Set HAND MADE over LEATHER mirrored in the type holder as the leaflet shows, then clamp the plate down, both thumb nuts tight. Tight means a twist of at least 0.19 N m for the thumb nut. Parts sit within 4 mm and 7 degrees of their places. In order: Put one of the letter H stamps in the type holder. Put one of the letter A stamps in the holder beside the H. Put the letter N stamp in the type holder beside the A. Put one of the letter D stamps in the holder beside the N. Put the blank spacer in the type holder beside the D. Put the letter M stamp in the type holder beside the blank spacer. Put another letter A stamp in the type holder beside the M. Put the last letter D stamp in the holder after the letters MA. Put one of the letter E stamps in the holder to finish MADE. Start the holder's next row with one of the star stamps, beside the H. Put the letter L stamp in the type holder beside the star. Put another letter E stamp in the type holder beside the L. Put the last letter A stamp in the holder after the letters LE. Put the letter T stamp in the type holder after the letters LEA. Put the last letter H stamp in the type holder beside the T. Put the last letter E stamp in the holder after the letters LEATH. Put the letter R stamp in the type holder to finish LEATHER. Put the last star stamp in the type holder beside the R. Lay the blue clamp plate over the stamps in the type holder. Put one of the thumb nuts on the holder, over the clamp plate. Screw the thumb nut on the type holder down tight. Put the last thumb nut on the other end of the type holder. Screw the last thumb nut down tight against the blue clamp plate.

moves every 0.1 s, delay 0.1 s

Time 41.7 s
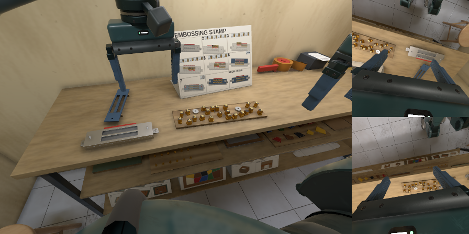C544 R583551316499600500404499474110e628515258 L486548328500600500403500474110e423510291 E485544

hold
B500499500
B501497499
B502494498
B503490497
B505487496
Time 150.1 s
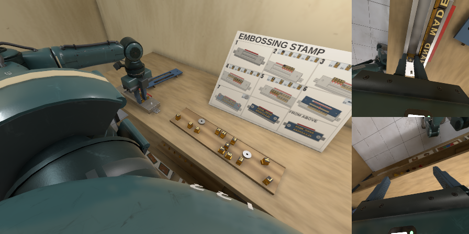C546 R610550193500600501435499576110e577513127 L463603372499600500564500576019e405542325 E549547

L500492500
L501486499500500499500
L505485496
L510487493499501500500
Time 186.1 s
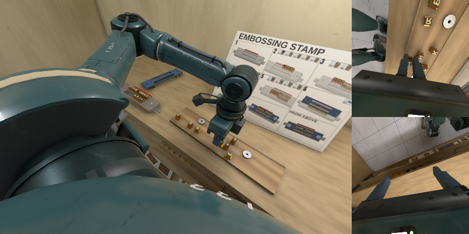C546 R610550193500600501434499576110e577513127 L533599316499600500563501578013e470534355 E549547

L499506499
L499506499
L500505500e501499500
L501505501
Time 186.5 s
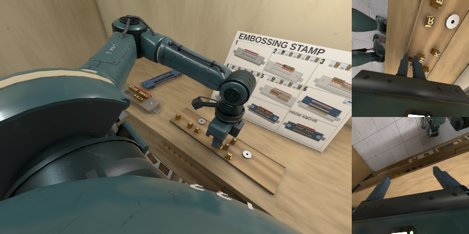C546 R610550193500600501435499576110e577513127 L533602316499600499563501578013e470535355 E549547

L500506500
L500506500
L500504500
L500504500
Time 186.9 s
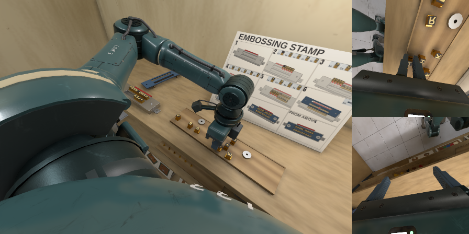C546 R610550193500600501434499576110e577513127 L533604316499600500563501578013e470536355 E549547

L500504500
hold
L500500500
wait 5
L500500500500500500510
L500500500500500500505
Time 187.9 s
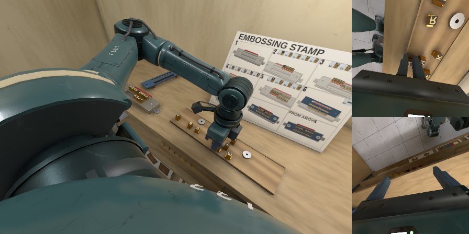C546 R610550193500600501434499576110e577513127 L533606316499600500563501578013e470536355 E549547

hold
L500495500
L500487500
L500484500501497500500
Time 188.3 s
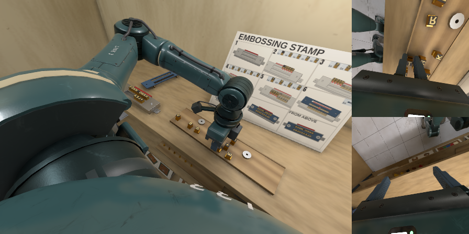C546 R610550193500600501434499576110e577513127 L533605316499600499563501578018e470536355 E549547

L500486500500493500500
L500491499500486500500
L500495499500478500503
L501498498500470500500
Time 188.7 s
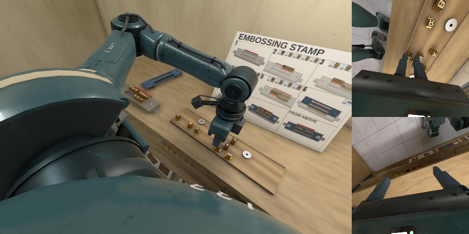C546 R610550193500600501434499576110e577513127 L533599316500600500554500584018e470534355 E549547

L501500498500462500500
L501501498500456500500e502498500
L501500498500453500500
L500500498500453500500
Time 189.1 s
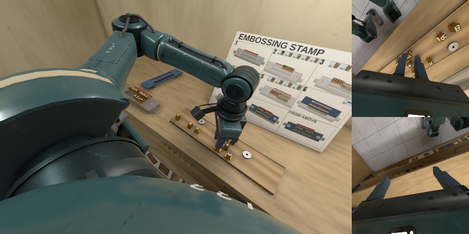C546 R610550193500600501434499576110e577513127 L533599315500600500502500600021e470534355 E549547

L500501498500454500500
L500502498500461500500e503499499
L501503498500468500500
L501503499500478500500
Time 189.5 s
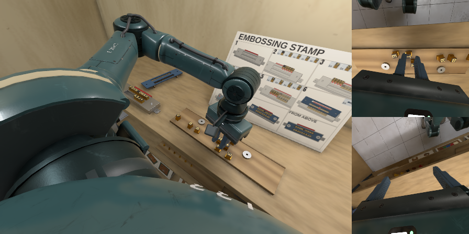C546 R610550193500600501434499576110e577514127 L533599314499600500440500580021e471534355 E549547

L500503500500486500500
L500503500500493500500
hold
hold
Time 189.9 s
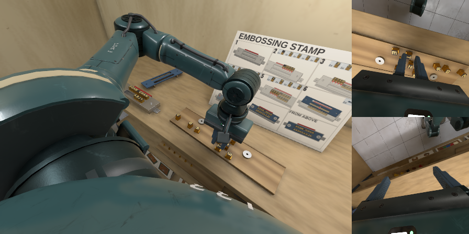C546 R610550193500600501435499576110e577513127 L534600314499600500423500563021e472534355 E549547

L501501499500499500500
L501502498
L501504498500499500500
L501505499
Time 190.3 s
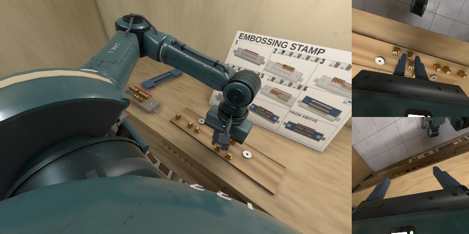C546 R610550193500600501435499576110e578513127 L534600313499600500422500562021e472534355 E549547

L501507500500499499500
L500509500
L499508500500500500500
L500506500
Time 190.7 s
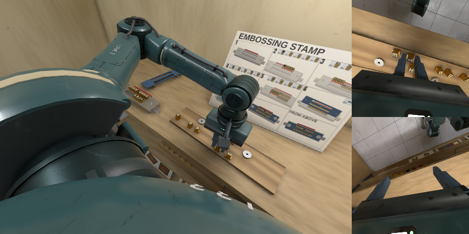C546 R610550193500600501434499576110e577513127 L534603313500600500421500561021e473536355 E549547

hold
L500501500
L500500500500500500479
hold
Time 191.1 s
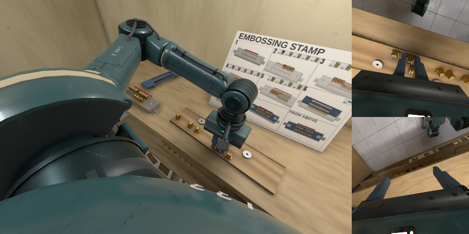C546 R610550193500600501434499576110e577513127 L534605313500600500421500561021e473536355 E549547

hold
hold
hold
hold
L500495500
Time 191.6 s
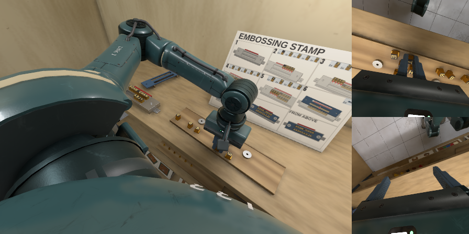C546 R610550193500600501434499576110e577513127 L534605313500600500421500561013e473537355 E549547

L500488500
L500481500
L499478500
L496478504500502500500
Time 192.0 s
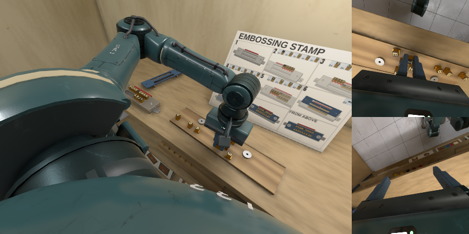C546 R610550193500600501435499576110e577513127 L534600313500600500421500562013e472535355 E549547

L491482509500506500500
L482489518500511500500e471495500
L472496526500516500500e457497498
L463499534500521500500
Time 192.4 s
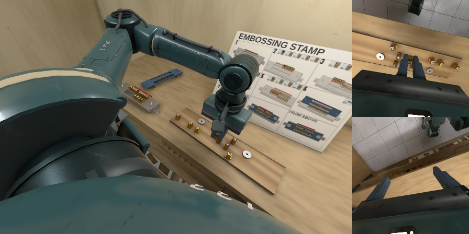C546 R610550193499600501435499576110e577513127 L530593317500600500427500568013e465532355 E549547

L457500540500525501500
L453500542500527501500
L451500542500528500500
L450500541501528500500
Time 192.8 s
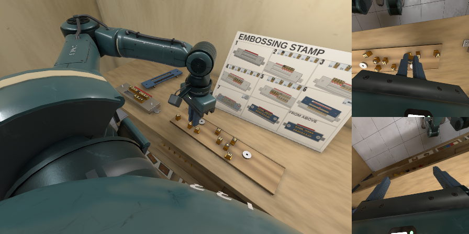C546 R610550193500600501434499576110e577513127 L512593334500600499455501590013e438535350 E549547

L449500541501528501500
L450500541501528501500
L449500541500528501500
L449500540500528500500e472507472
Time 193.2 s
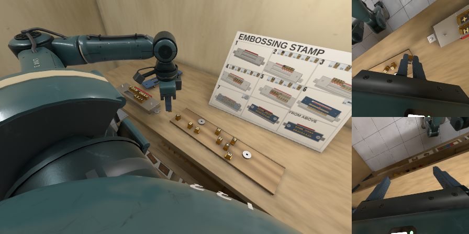C546 R610550193500600501435499576110e577513127 L490593351501600499496501600013e416539337 E549547

L449501540501528500500e478508476
L449501540501528501500e484507481
L451502538501527501500e489504486
L457505533500524501500e493502491
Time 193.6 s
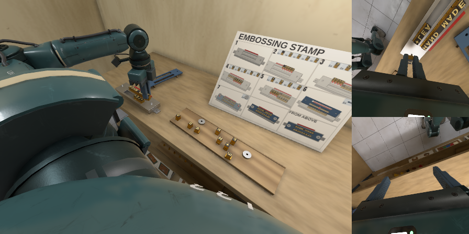C546 R610550193500600501434499576110e577513127 L468593369501600499537501593013e406542326 E549547

L465508527500519501500
L476508520501513500500
L486507513501508500500
L494504506
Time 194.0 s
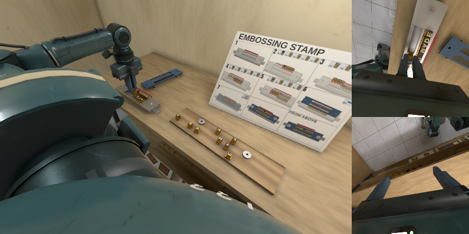C546 R610550193500600501434499576110e577513127 L453596380500600499562501579013e404542323 E549547

hold
hold
L500500500500501500500
hold
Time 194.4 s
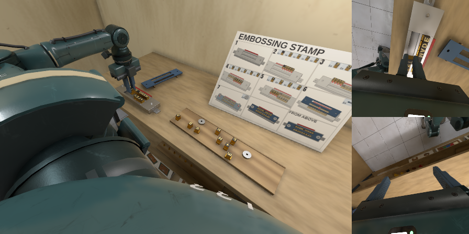C546 R610550193500600501435499576110e577513127 L451597382500600499564500577013e404542323 E549547

L500501500
L500503500
L500505500
L500505500
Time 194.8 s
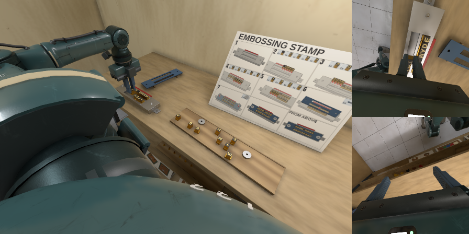C546 R610550193500600501434499576110e577513127 L451598382500600499565500576013e404542323 E549547

L500505500
L500506500
L500506500
L500505500
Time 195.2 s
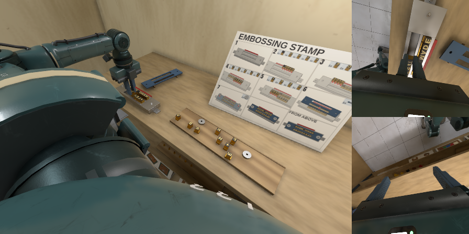C546 R610550193500600501434499576110e577513127 L451600382500600499565500576013e404542323 E549547

L500505500
L501505500
L502504499
L502503498
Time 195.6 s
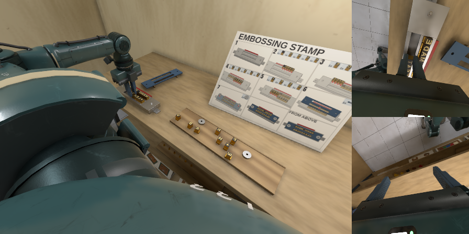C546 R610550193500600501434499576110e577513127 L451603382500600499565500576013e404542324 E549547

hold
L500501499
hold
hold
L501501500500500500510
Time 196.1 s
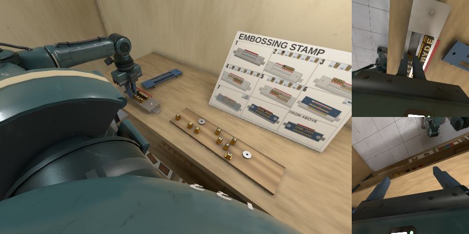C546 R610550193500600501434499576110e577513127 L451603381500600500565500576013e404542324 E549547

L501501500500500500506
L500500500
hold
L500499500
L500494500
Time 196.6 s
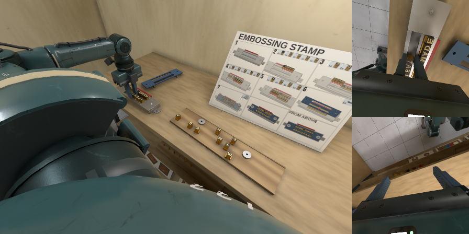C546 R610550193500600501434499576110e577513127 L452604381500600500565500576019e404542324 E549547

L500486500
L503484498
L508486495
L516491489
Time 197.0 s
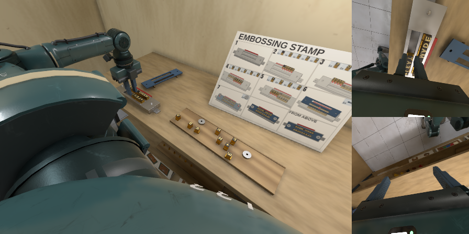C546 R610550193500600501434499576110e577513127 L452599381500600500565500576019e404541323 E549547

L524496483500501500500e503503503
L535499477
L544500471500502500500
L550500465
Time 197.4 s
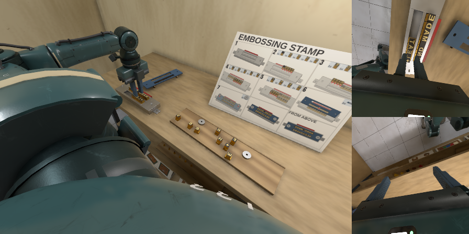C546 R610550193500600501434499576110e577513127 L462597374500600500565500576019e405542325 E549547

L553499464500502500500
L554500463
L554500462499502499500
L555500462499502499500
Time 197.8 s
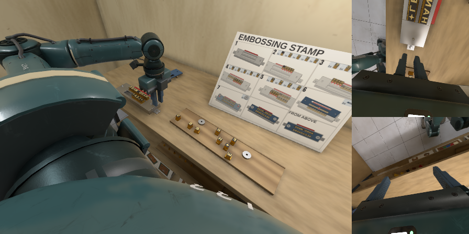C546 R610551193500600501434499576110e577514127 L485597359499600500567500574019e414539335 E549547

L555500463500502499500
L555500463500502500500e554491529
L555500462499502500500e560490527
L553500464e563490520
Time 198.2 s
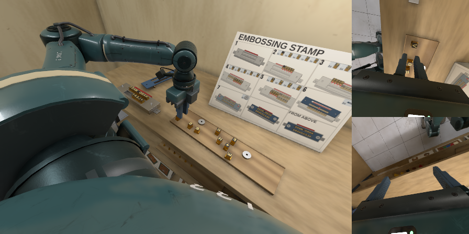C546 R610550193500600501434499576110e577514127 L509597342500600500570500572019e434536348 E549547

L549502467500501499500e560495514
L541504472500501499500e551499508
L533507477e543498503
L523508485500501500500e531502501
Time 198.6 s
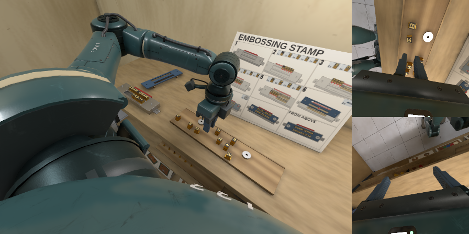C546 R610551193500600501435499576110e577513127 L529598327500600500571500570019e460534355 E549547

L514506491e518502500
L506504496
L502502499
hold
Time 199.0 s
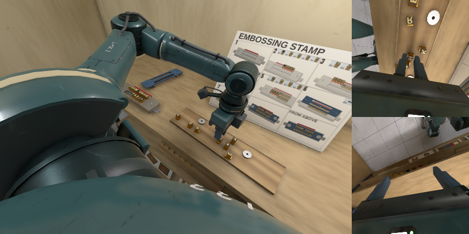C546 R610550193500600501434499576110e578514127 L536600323499600500572501570019e470533355 E549547

hold
L500503501
L500507501
L500510500
L500510500
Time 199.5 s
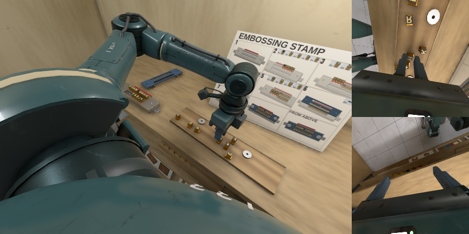C546 R610550193500600501435499576110e578513127 L537601323500600500572500570019e470534355 E549547

L500508500
L500505500500500499500
L500503500
hold
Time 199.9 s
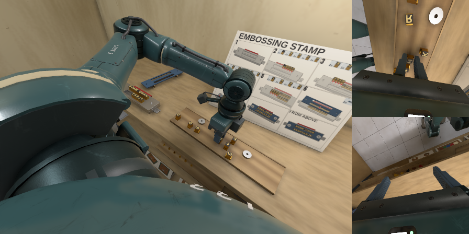C546 R610550193500600501434499576110e578513127 L537605323500600500572500570019e470535355 E549547

hold
L500500500500500500481
hold
hold
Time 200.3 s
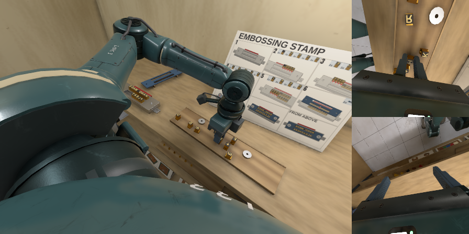C546 R610550193500600501434499576110e578513127 L537605323500600500572500570014e470536355 E549547

hold
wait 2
L500495500
L500488500
L500481500
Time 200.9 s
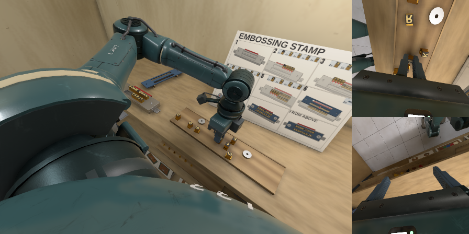C546 R610550193500600501434499576110e578513127 L537604323500600500572500570013e470535355 E549547

L499477501
L495478503
L490482506
L481489513500499501500
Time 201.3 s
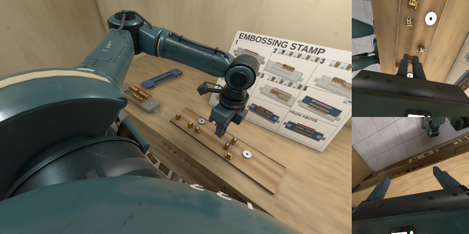C546 R610550193500600501435499576110e578513127 L536595323501600500572500570013e468532355 E549547

L471495520
L461499528499499500500e447503494
L452500534500498500500e438505488
L447500536500498500500e437508481
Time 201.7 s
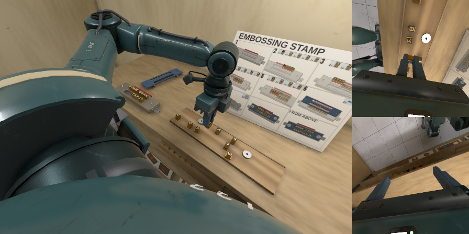C546 R610550193499600501435499576110e577513127 L524592332500600499571500570013e452532354 E549547

L446501537500498501500
L446500537
L445500538500498501500
L445500538
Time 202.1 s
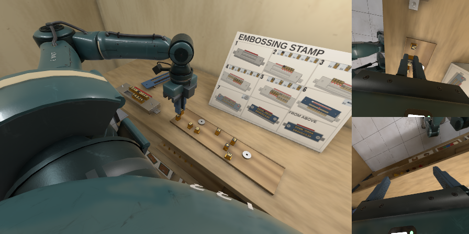C546 R610550193500600501434499576110e577514127 L501593348500600499569501572013e425537344 E549547

L446500538500498500500e465509469
L446500538501498500500e473509473
L446500538e479509477
L447501537500499501500
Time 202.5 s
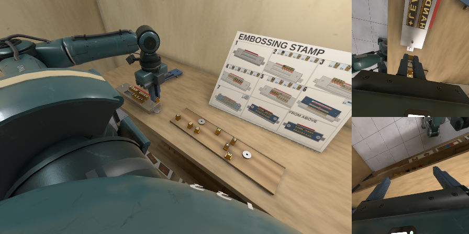C546 R610550193500600501435499576110e577514127 L477593364501600499567500574013e409541330 E549547

L450502535500498501500
L457505530
L466508524501499500500
L478508517
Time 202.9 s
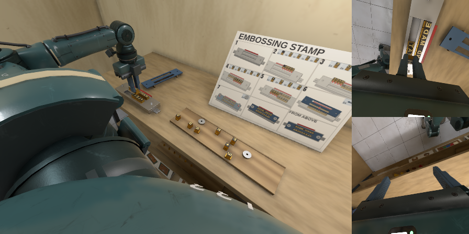C546 R610550193500600501435499576110e578514127 L455594379500600498565501576013e404542324 E549547

L487507510
L494504505500499501500
hold
hold
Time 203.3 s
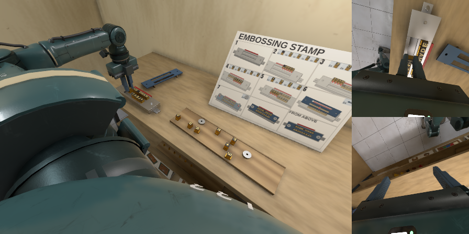C546 R610550193500600501434499576110e578514127 L448597384500600499565501576013e404542324 E549547

hold
L501501500
L501503500
L501505500e500504499
L500506500
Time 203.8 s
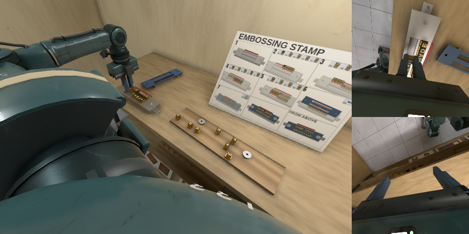C546 R610550193500600501434499576110e578514127 L448597384500600499564501577013e404541324 E549547

L500506500
L500506499
L500505500
L500505500
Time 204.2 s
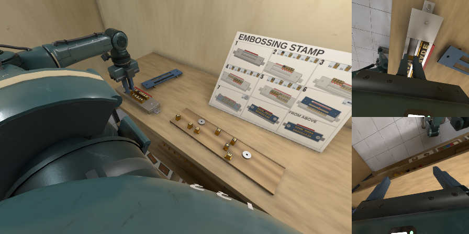C546 R610550193500600501434499576110e577514127 L449601384500600499564501577013e404543324 E549547

L500505500
L500505499
L501504499
L502503499
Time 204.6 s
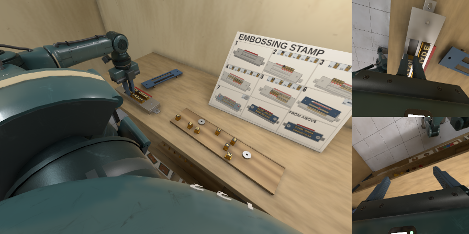C546 R610550193500600501434499576110e577514127 L448603384500600499564501577013e404543324 E549547

L502502499
hold
hold
L501500499500501500510
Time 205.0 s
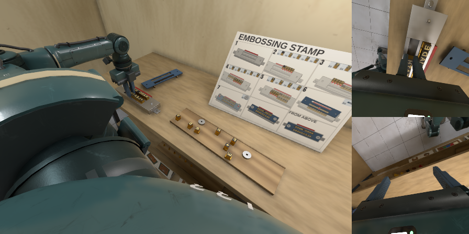C546 R610550193500600501434499576110e578514127 L449604384500600499564501577013e404543324 E549547

L501500499500501500506
L500500500
L500494501
L500487500
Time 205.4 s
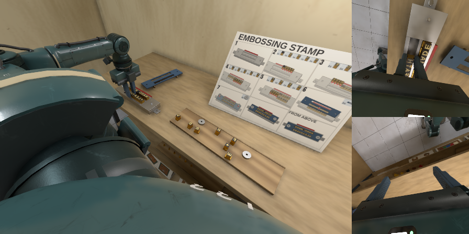C546 R610550193500600501434499576110e577514127 L449604384500600499565501576019e404543324 E549547

L503484497500501499500
L508485494500503500500
L516491487500507500500
L525496481500511500500
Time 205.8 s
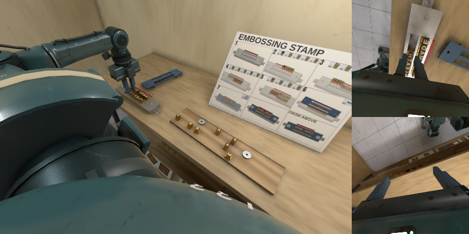C546 R610550193500600501434499576110e577514127 L451598382500600499566500575019e404542324 E549547

L535499473500515500500
L544499466500519500500e506500508
L549500462500522500500e510500513
L550500461500523500500e515497518
